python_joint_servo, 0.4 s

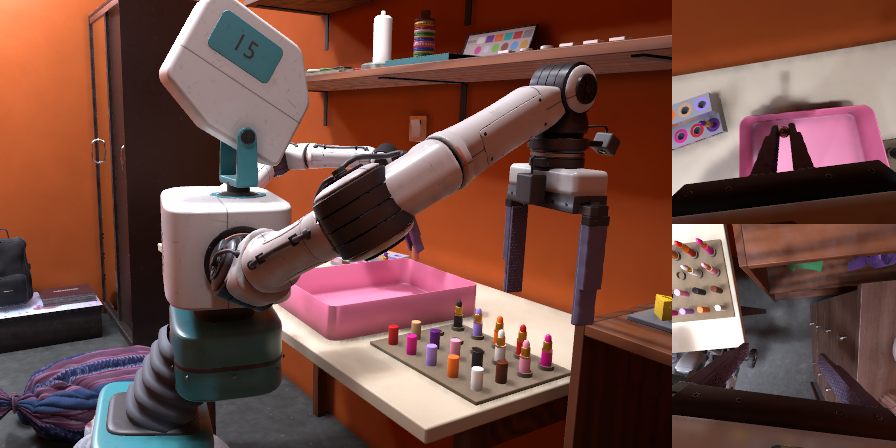R joints 156 64 -129 82 -68 115 -167, 389 -470 246, 0 0 -100, 0 -100 0, 128. L joints 127 49 -117 93 93 -75 54, 583 316 139, 41 10 -91, 23 -97 0, 18. Torso joints 214. Base. Camera -87 -1075 463, 30 94 -17, 95 -30 2
right.servo_j([2.714, 1.115, -2.256, 1.423, -1.182, 2.010, -2.911])
right.gripper.move(0.128)
left.servo_j([2.213, 0.850, -2.050, 1.617, 1.629, -1.313, 0.947])
left.gripper.move(0.018)
torso.move(0.214)
base.move(0.000, 0.000, 0.000)

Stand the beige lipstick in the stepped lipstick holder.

right.servo_j([2.714, 1.117, -2.256, 1.426, -1.183, 2.010, -2.910])
left.servo_j([2.204, 0.959, -2.081, 1.459, 1.614, -1.313, 0.755])
left.gripper.move(0.000)
